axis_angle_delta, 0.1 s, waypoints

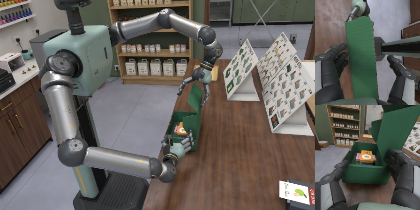R 530 -115 94, 0 100 -4, 98 0 19, 95, tips 0 -57 145, 23 56 146, 0 56 147, -23 56 146. L 572 -3 241, -38 -42 -83, -93 15 35, 99, tips 0 59 145, 23 -58 147, 0 -58 146, -23 -58 146. Base. Camera 728 -969 819, -27 81 -53, 96 27 -8

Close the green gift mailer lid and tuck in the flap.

right position: -0.2 0.0 -1.0; rotation: -0.57 -0.82 -0.10 1.5; gripper: 10.2; thumb: 0.0 -0.7 -0.1; index: 0.0 0.0 0.0; middle: 0.0 0.0 0.0; ring: 0.0 0.0 0.1
left position: 0.2 -0.1 0.0; rotation: 0.37 -0.74 0.57 0.3; gripper: 10.0; thumb: 0.0 0.0 0.0; index: 0.0 0.1 0.0; middle: 0.0 0.0 0.0; ring: 0.0 0.0 0.0
base: 0.0 0.0 0.0
